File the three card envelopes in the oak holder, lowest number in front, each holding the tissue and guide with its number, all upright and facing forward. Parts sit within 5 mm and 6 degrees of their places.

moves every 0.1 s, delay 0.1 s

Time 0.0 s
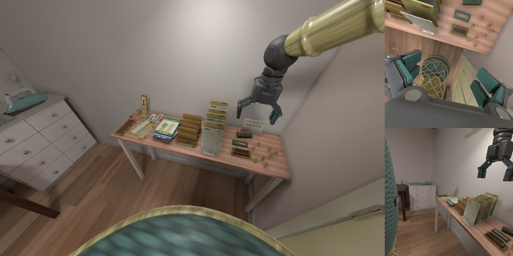C543 R564577352500600501595500469112e600456256 E518543

hold
B500500502
R500500500 B500500507
B500500514
B500500522
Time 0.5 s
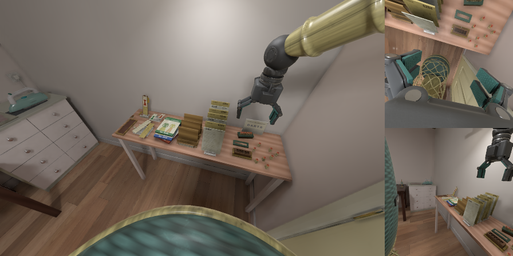C543 R564577352500600501595500469112e600456255 E518543

R498500501 B500500529
B500500536
B500500542
B500500548
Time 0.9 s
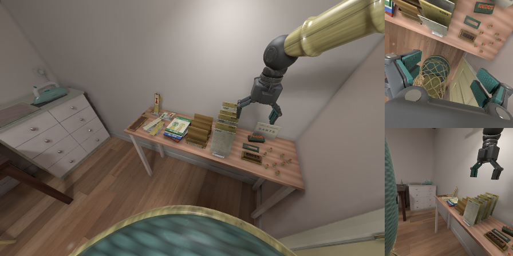C543 R564577352500600501595500469112e600456254 E518543

B500500554
B500500559
B500500564
B500500568
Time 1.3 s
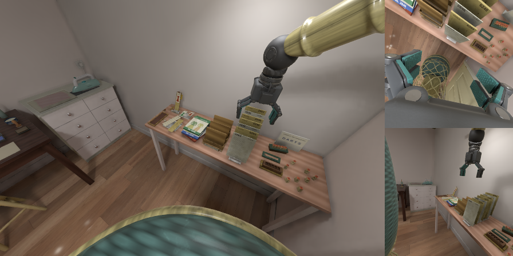C543 R564577352500600501595500469112e599456256 E518543

R499500500 B500500572
B500500576
R498500501 B500500578
B500500580
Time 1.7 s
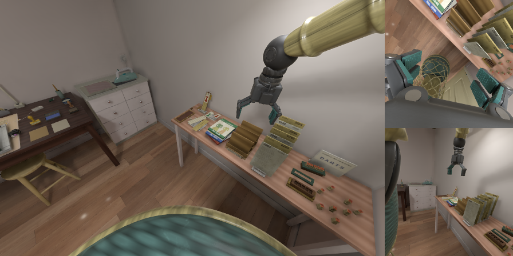C543 R564577353500600501595500469112e599456256 E518543

R499499500 B500500582
B500500582
B500500582
B500500582
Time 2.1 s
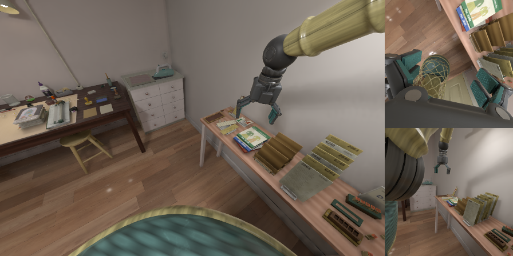C543 R564577353500600501595500469112e599456256 E518543

B500500581
B500500579
B500500576
R500500499 B500500573
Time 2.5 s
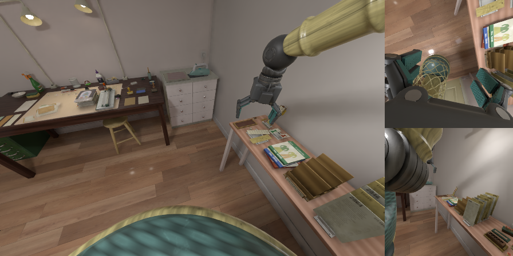C543 R564577353500600501595500469112e600456253 E518543

B500500570
B500500566
B500500561
B500500555
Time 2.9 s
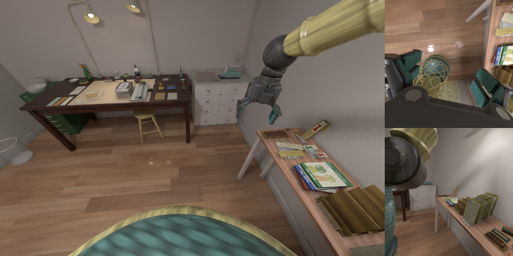C543 R564577353500600501595500469112e599456256 E518543

B500500550
B500500544
R501500500 B500500538
B500500531
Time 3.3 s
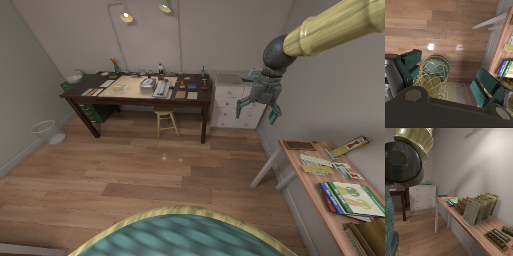C543 R564577353500600501595500469112e599456256 E518543

B500500524
R500499499 B500500517
R501499499 B500500510
hold
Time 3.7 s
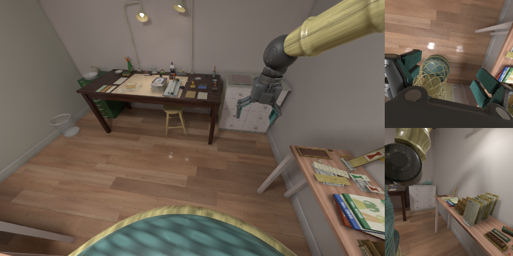C543 R564577352500600501595500469112e600456256 E518543

hold
hold
E492500
E473499
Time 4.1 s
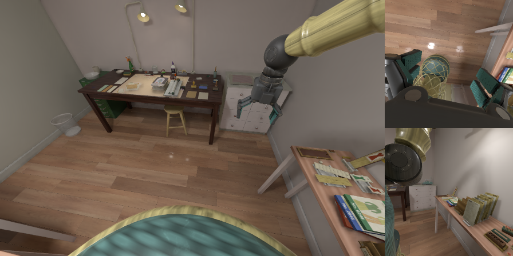C543 R564577353500600501595500470112e599456257 E517543

E446499
E416498
E389498
E366497
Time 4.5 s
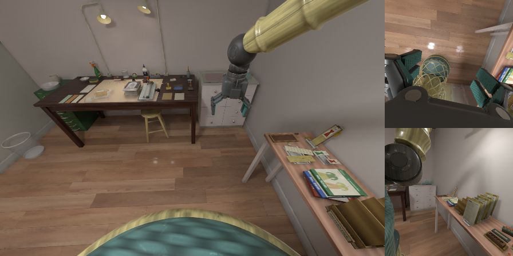C543 R523577366500600501600500501112e587456286 E499543

R499500500 E349497
E338496
E334496
E338497
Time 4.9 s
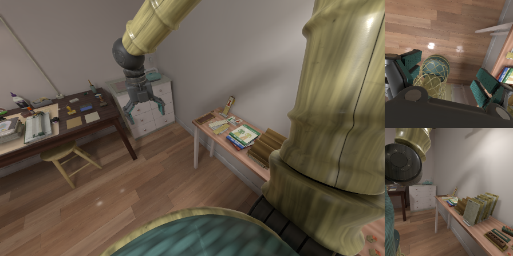C542 R432577349499600501577500564112e532457327 E460542

E350497
E368497
E391498
E419498
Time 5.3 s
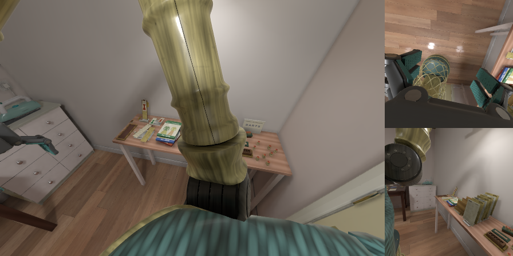C541 R374577281499600500521500598112e467457326 E422541

E451499
hold
hold
hold
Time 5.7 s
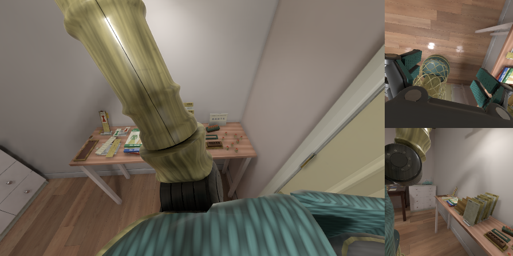C541 R369577266499600500510500600112e456457321 E415541

hold
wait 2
R500509521503503498460
R500518542506507496460
R500522550507508495460e493504502
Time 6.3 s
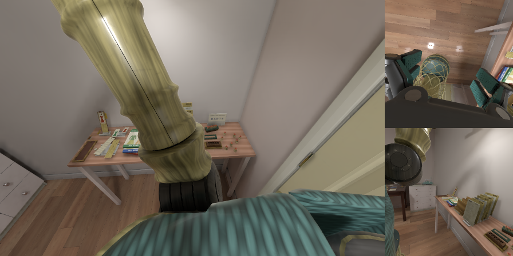C541 R369580272501600503513497599098e455457321 E415541

R500523551508508495460e490505501
R500523551508509495460e488505499
R500522550508509495468e486505498
R500521550509508495500e485506498
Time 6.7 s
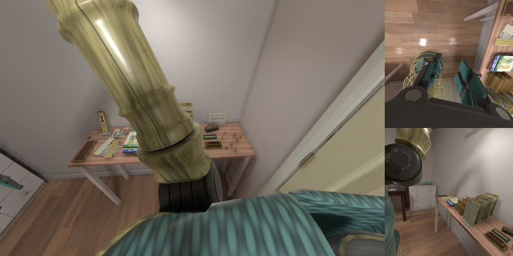C541 R369591297511598514526484595023e450460322 E415541

R500522550509508495500
R500522551508508495500
R500522550508508495500
R499522550508508495500e477513500
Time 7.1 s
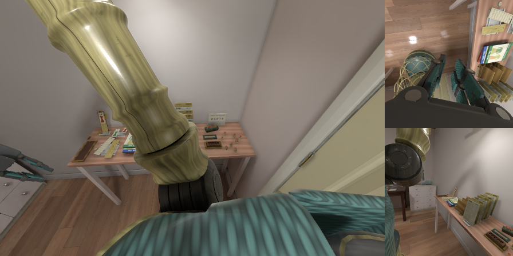C541 R369600317520596522535472590023e442464322 E415541

R499522550509508495500e476515502
R500522551509509495500
R500522551508509495500
R500521550508508495500e474520504
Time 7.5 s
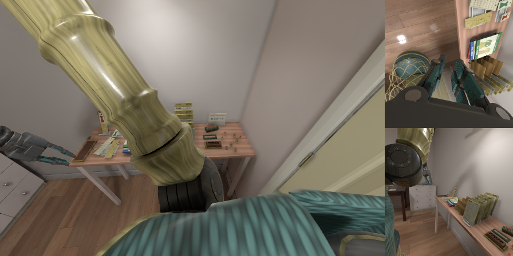C541 R369610339531591529544459580023e431471324 E415541

R500522550508508495500e474522506
R500522551508508495500e473524506
R500522550509508495500e472526506
R500522549509508495500e472528508
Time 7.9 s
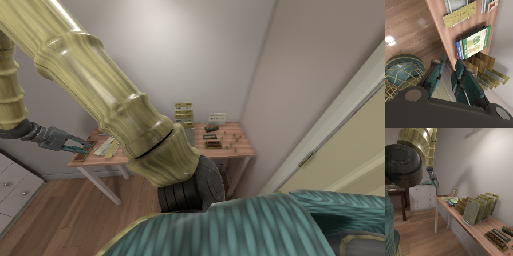C541 R369621364544583534550446567023e420482328 E415541

R499522549508508495500e473530509
R500522550508508495500e474533510
R500522551508508495500e476535512
R500522551508507495500e476537514
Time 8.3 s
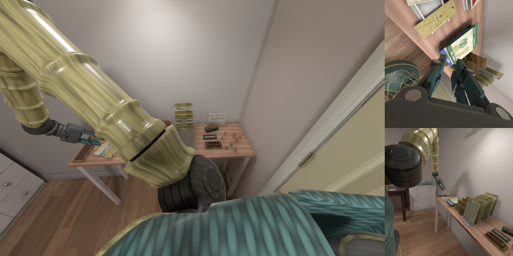C541 R369629383553576537553436556023e409496333 E415541

R500522550508507495500e477539514
R500522549509508495500e479542515
R499522549509508496500
R499522550508508496500
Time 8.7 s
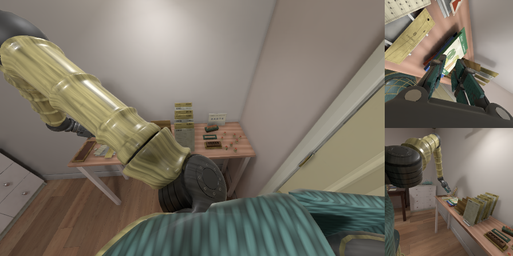C541 R369639406564567538553426541023e399515341 E415541

R500522550508508495500
R500522550508508495500e488555521
R501522549508508495500e492557523
R508521543510509494500e493558520
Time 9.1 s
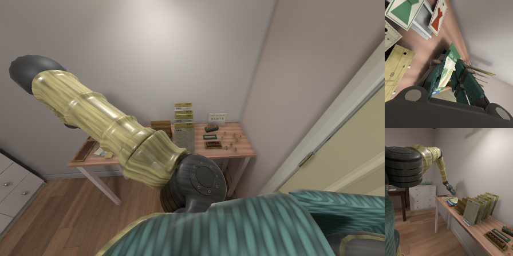C541 R369649428574558535552418525023e394539350 E415541

R515520535511510493500
R519515522511510493500
R520510511509509494500
R513504504506506497500
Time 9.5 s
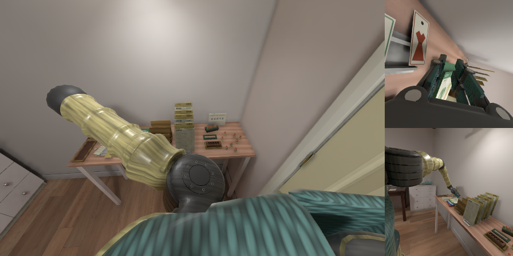C541 R375657441584545530545411505023e393559355 E415541

hold
hold
hold
R500500499
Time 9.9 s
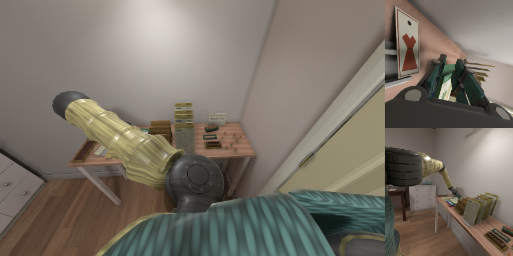C541 R377658442586542529544410500023e393560356 E415541

hold
R503502500
R507507501
R510510503499500499500
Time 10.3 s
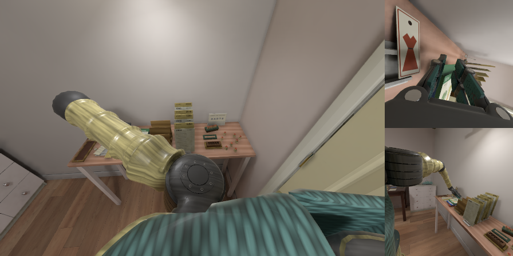C541 R378659442586542529544410500023e393560356 E415541

R512509504
R513507503
R512504503
R509500502500499499500
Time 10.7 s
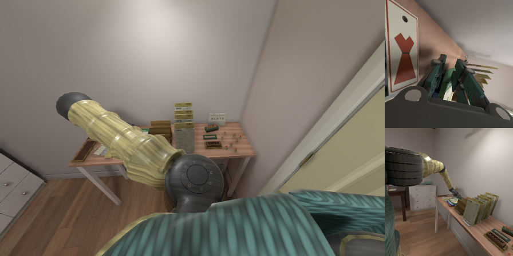C541 R384663444586542528543410501023e394562357 E415541

R504494500500500497500
R500488499501500495500
R500485499501500493500
R501484499500500491500
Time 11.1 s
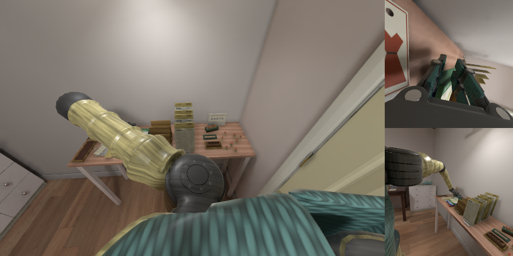C541 R385660444588537529538408501023e393562356 E415541

R501485500500500491500
R501488500500500493500
R500493499
R500496499
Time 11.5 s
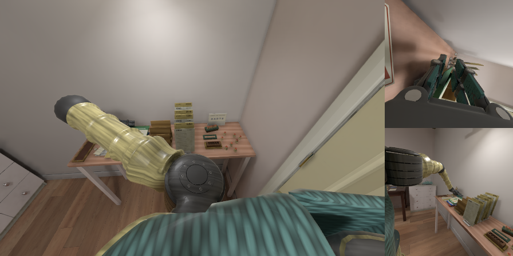C541 R386655444592527529528404501023e392564355 E415541

hold
R500499499501500500477
R500499499
hold
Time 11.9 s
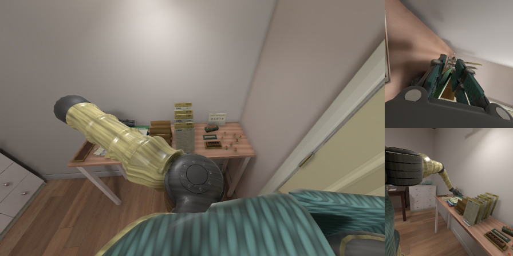C541 R385654444592526529527404500001e392564355 E415541

hold
hold
hold
hold
hold
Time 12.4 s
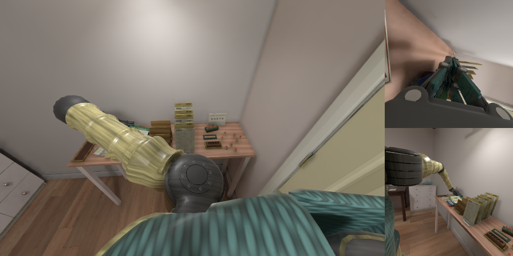C541 R385654444592526529528404500000e392564355 E415541

R501498499
hold
R500498498
hold
hold
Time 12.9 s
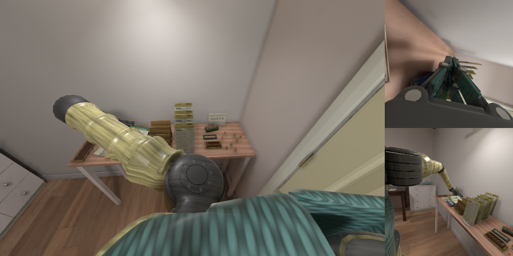C541 R385654444592526529528404500000e392563354 E415541

R495488499504501500500
R490476500509502499500
R493467502514503499500e498492495
R501463505517504499500
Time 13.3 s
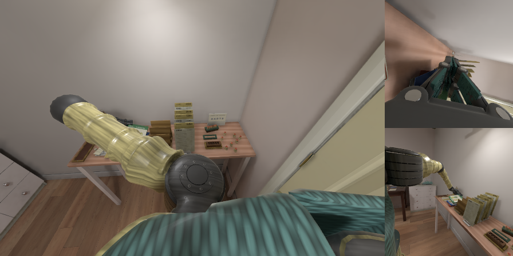C541 R383645445593522530527405487000e391561353 E415541

R507463507518504499500
R509465506518504499500
R511466505518504499500
R512467503518504499500
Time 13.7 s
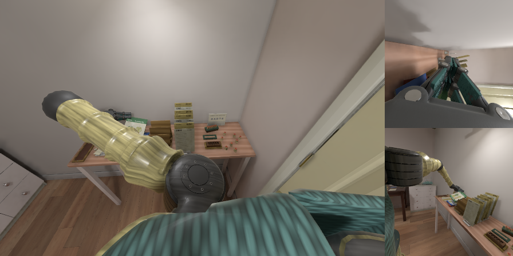C541 R386632447595515529525411463000e390555350 E415541

R512468501518505499500
R512469499518505499500e500488495
R512471497518505499500
R511472496518505499500
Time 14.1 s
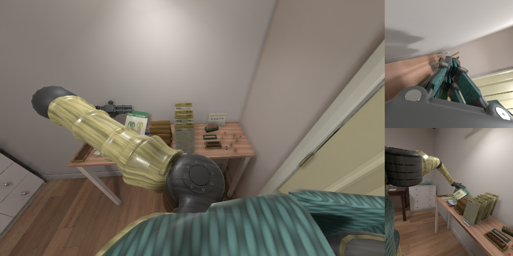C541 R391618448597506525521424438000e389550347 E415541

R511474494518504499500
R510475492518504499500
R511477490518505499500
R511479489518505499500
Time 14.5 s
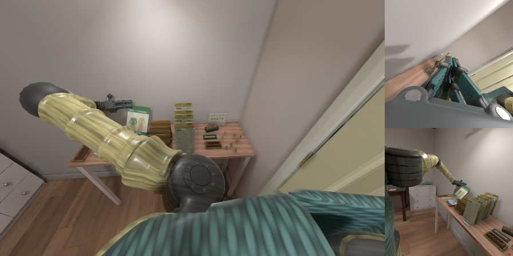C541 R396607445598499519515444418000e388546342 E415541

R513481488518504499500
R516483486518504499500e497491488
R524486485517504499500
R534489486516503498500
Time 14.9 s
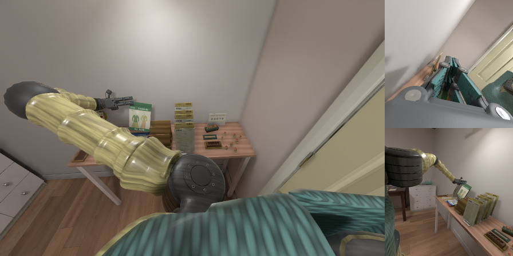C541 R403599440599494511509469405000e386543336 E415541

R542494488513501496500
R546499491509500496500e497495489
R541502496504499496500e499497496
R531503501501499497500e500500500
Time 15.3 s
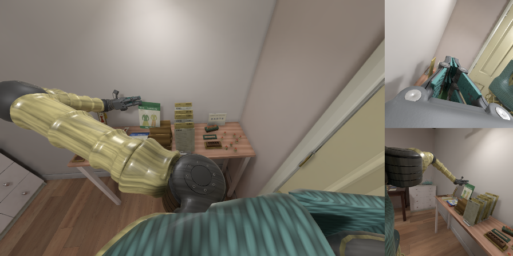C541 R422598435599487508506486401000e384541331 E415541

R516503502
R505502501
hold
hold
